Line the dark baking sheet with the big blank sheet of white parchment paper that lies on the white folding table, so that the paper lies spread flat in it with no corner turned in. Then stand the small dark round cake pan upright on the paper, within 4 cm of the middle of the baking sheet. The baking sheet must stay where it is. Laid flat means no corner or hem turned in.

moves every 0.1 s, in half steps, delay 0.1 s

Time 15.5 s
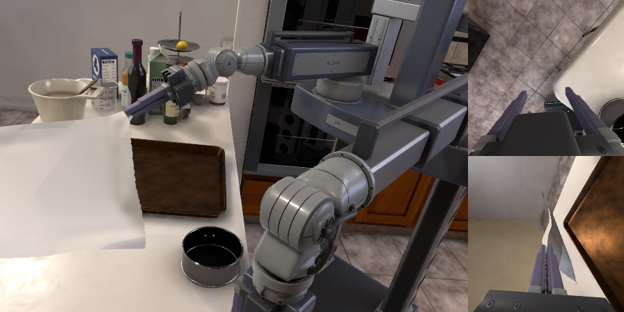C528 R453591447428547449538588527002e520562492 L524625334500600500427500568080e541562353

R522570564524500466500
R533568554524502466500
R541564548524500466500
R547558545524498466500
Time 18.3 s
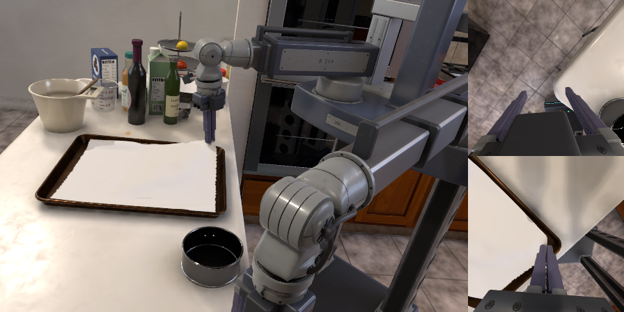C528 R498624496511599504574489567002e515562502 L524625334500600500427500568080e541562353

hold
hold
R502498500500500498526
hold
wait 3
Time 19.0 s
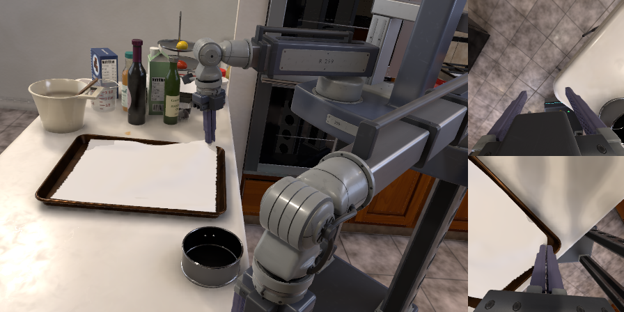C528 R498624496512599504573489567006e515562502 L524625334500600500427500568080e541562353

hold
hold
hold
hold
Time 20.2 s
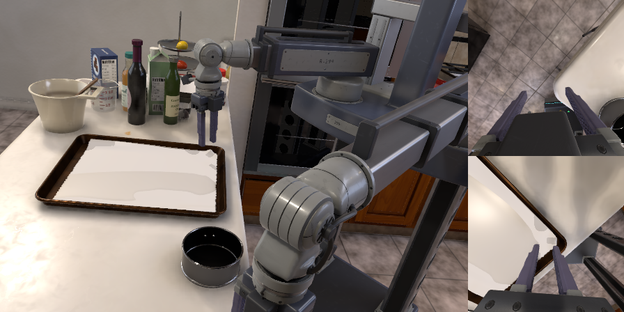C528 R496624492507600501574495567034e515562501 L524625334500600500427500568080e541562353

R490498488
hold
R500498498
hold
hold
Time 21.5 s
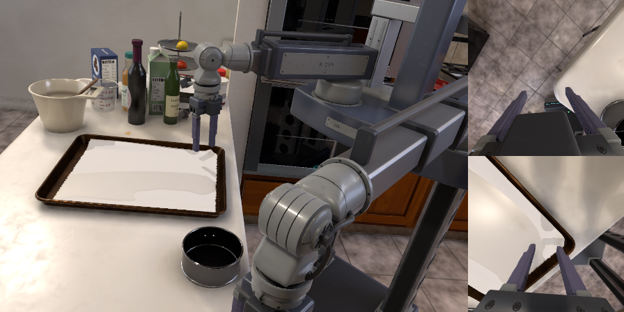C528 R494629490505600498575498567044e515566500 L524629334500600500427500568080e541566353

R502532500e500534500 L500532500e500534500
R500514500
hold
hold
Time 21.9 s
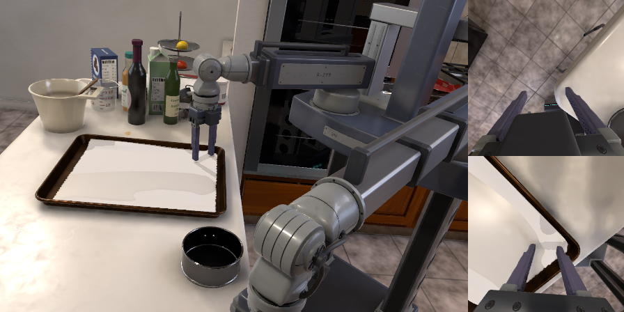C528 R494633490505600498575498567044e515571500 L523633334500600500427500568080e540571352

L502498500
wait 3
R502502500 L500502500
R502504500 L500504500
R500506500 L502506502
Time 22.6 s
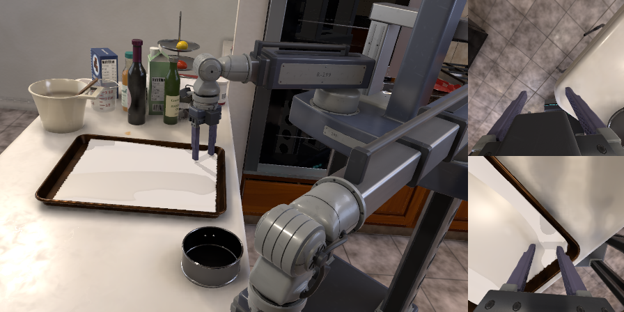C528 R495634490505600498575498567044e515571500 L523634334500600500427500568080e541571352

R500506500 L502506502
R500506500 L500504500
L500504500
R500502500
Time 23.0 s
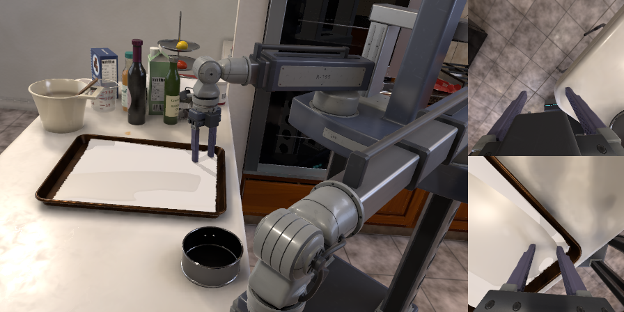C528 R494635490505600498575498567044e515573500 L523635334500600500427500568080e541573353

hold
R502498500 L500498500
hold
hold
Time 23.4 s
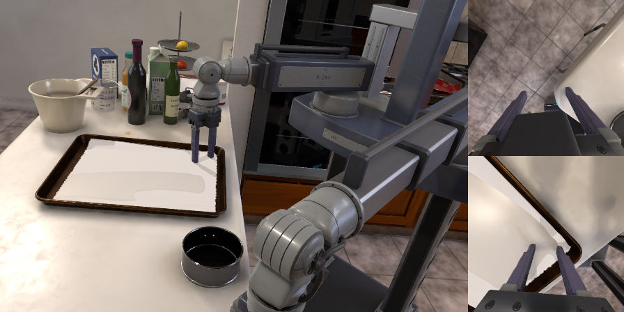C528 R494635490504600498575498567044e515573500 L523635334500600500427500568080e541573353

R500498500
hold
R500498500500500500530
hold
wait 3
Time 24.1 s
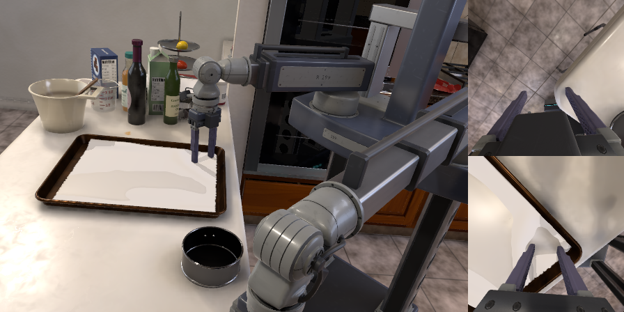C528 R494635490504600498575498567055e515573500 L523635334500600500427500568080e541573353

hold
hold
hold
hold
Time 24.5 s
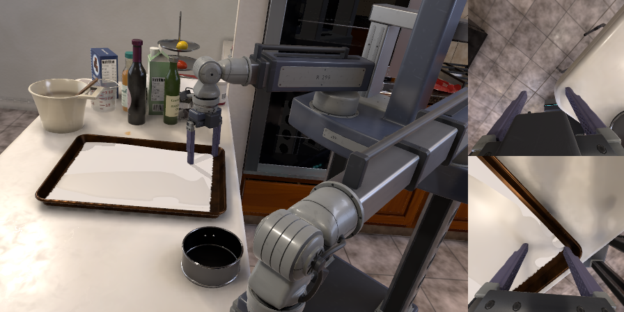C528 R494635490504600498575498567074e515573500 L523635334500600500427500568080e541573353

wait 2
R502492500e498494500 L500492500e500494500
R502476500e498478500 L500476500e500478500
R500458500e498462500 L502458500e500462500
R500446500e496452499 L502446500e500452500
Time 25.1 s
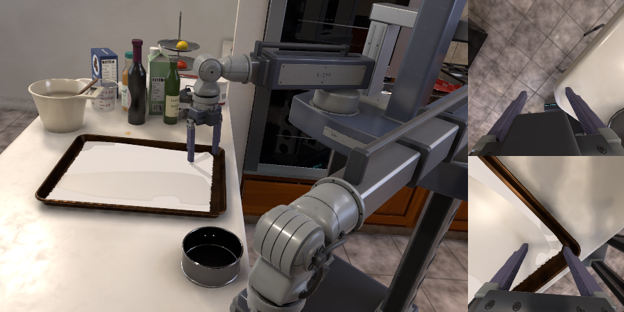C528 R494631490504600498575498567074e515569500 L523631334500600500427500568080e541569353

R502444500e498452500 L502444500e500452500
R502452500e500454500 L500452500e500454500
R500464500e500466500 L500464500e500466500
hold
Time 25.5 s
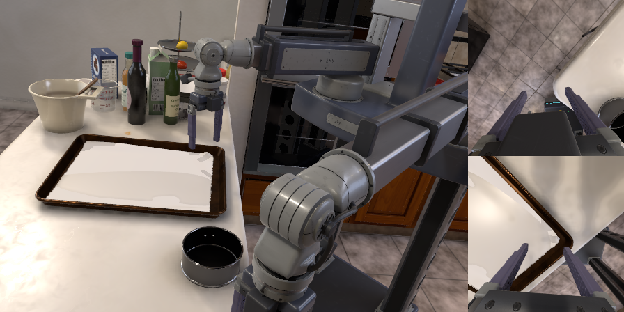C528 R494622490504600498575498567074e515559500 L523622334500600500427500568080e541559353

hold
hold
hold
hold
R498498483
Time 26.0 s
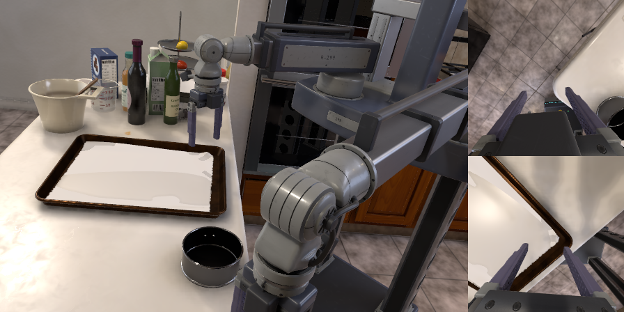C528 R494622490504600498575498567074e515559500 L523622334500600500427500568080e541559353

R492498461
R485498437502500502500
R481498422501500504500
R480498416501500504500
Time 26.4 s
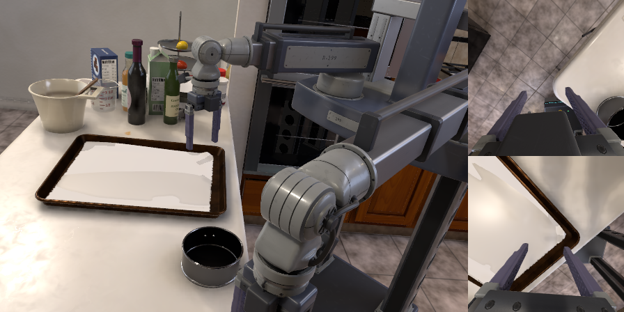C528 R492622481503600499575498567074e512559491 L523622334500600500427500568080e541559353

R481498418
R482498424502500502500
R484498433
R489498448500500502500
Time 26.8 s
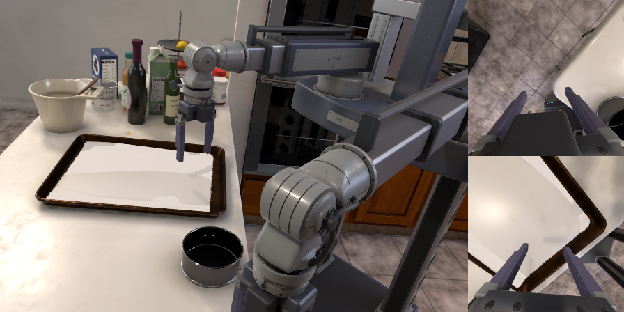C528 R488622465501600501575499567074e508559477 L523622334500600500427500568080e540559353

R492498463
R496498483500500502500
hold
hold
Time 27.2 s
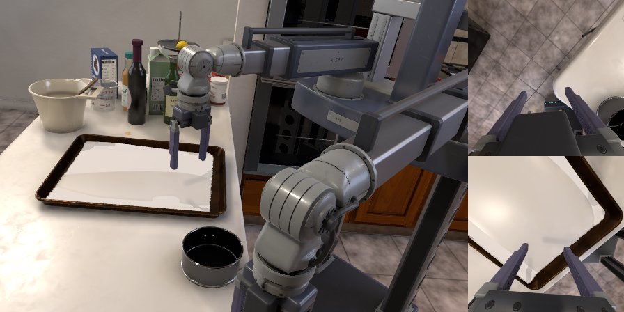C528 R487622458500600501575499567074e507559472 L523622334500600500427500568080e541559353

hold
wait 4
R502502502 L502502500
R502516502e500518502 L502516500e500518500
R502534500e500534502 L502534500e500534500
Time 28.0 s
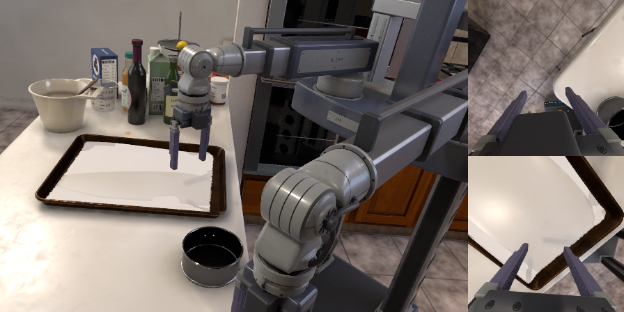C528 R487622459500600500575500567074e507560473 L524622334500600500427500568080e541560353

R500548500e500546500 L500548500e500546500
R500550500e500548500 L500550500e500548500
R500542500e500544500 L500542502e500544500
R502528500e500530500 L502528502e500530500
